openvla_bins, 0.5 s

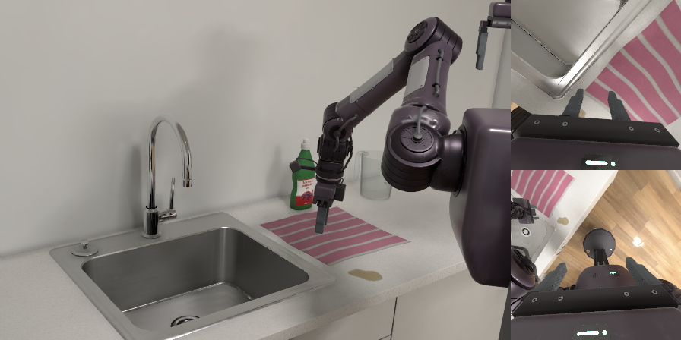R 514 -211 1221, -5 95 31, 99 9 -13, 110. L 168 138 1543, -10 93 35, 27 -31 91, 45. Camera 1607, 5 -95 -31

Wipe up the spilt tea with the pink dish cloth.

128 128 128 128 128 128 255 151 171 149 122 115 113 104
